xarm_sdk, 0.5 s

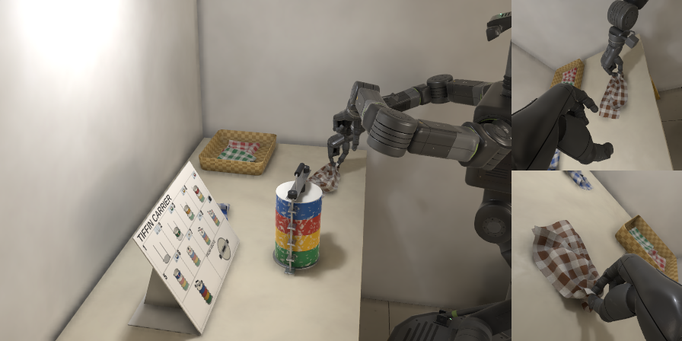R 571 -102 56, 4 4 -100, 80 59 5, 0, tips 15 41 123, 16 55 124, 7 45 62, -10 43 56, -22 41 51. L 435 136 263, 2 -1 -100, -69 72 -2, 36, tips 15 -12 125, 15 -82 126, 6 -44 74, -10 -40 66, -21 -39 60. Base. Camera -134 1673 954, 46 -77 -44, -86 -51 0
right.set_servo_cartesian([571.1, -102.2, 56.2, 177.0, -0.6, 126.6])
right.set_gripper_position(0)
right.move_thumb(15.1, 40.9, 122.6)
right.move_index(16.3, 55.4, 123.9)
right.move_middle(6.8, 45.2, 62.3)
right.move_ring(-9.8, 42.9, 56.0)
right.move_little(-22.2, 41.3, 50.8)
left.set_servo_cartesian([434.7, 136.1, 263.3, -178.8, 0.2, -136.2])
left.set_gripper_position(319)
left.move_thumb(15.1, -11.7, 124.6)
left.move_index(15.5, -81.7, 125.5)
left.move_middle(6.5, -43.8, 74.3)
left.move_ring(-9.6, -39.9, 66.0)
left.move_little(-21.5, -38.8, 59.6)
base.move(0.0, 0.0, 0.0)

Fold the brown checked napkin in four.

right.set_servo_cartesian([608.0, -170.6, 59.6, 176.9, -0.5, 138.1])
right.move_thumb(16.9, 56.5, 116.3)
right.move_index(18.9, 40.0, 116.8)
right.move_middle(6.8, 45.2, 62.2)
right.move_ring(-9.9, 43.0, 55.9)
right.move_little(-21.9, 41.3, 50.8)
left.set_servo_cartesian([461.0, 100.9, 220.8, -179.6, -0.2, -141.3])
left.move_thumb(15.2, -11.8, 124.6)
left.move_index(15.7, -82.0, 125.9)
left.move_middle(5.7, -43.6, 74.5)
left.move_ring(-9.6, -39.9, 66.2)
left.move_little(-21.0, -38.9, 59.0)
